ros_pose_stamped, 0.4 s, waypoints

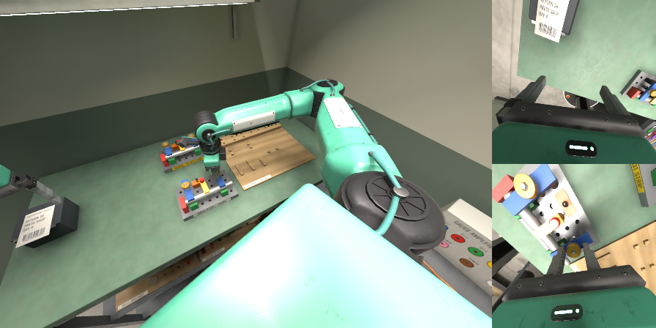R 491 -217 957, 0 0 -100, 83 -56 0, 36. L 566 238 1093, 0 0 -100, 0 -100 0, 110. Base. Head -40 48. Camera 116 -50 1450, 51 -43 -75, -64 -77 0
right_pose: {position: {x: 0.4915, y: -0.2169, z: 0.9572}, orientation: {x: 0.882, y: 0.471, z: -0.001, w: 0.000}}
right_gripper: {position: 0.0361}
left_pose: {position: {x: 0.5659, y: 0.2380, z: 1.0928}, orientation: {x: 1.000, y: 0.000, z: -0.001, w: 0.000}}
left_gripper: {position: 0.1100}
base: {forward: 0.0000, left: 0.0000, turn_left: 0.000}
head: {pan: -0.695, tilt: 0.843}

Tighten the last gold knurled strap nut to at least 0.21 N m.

right_pose: {position: {x: 0.4914, y: -0.2168, z: 0.9574}, orientation: {x: 0.882, y: 0.471, z: -0.002, w: 0.000}}
right_gripper: {position: 0.0001}
left_pose: {position: {x: 0.5664, y: 0.2380, z: 1.0931}, orientation: {x: 1.000, y: 0.000, z: -0.001, w: 0.000}}
base: {forward: 0.0000, left: 0.0001, turn_left: 0.000}
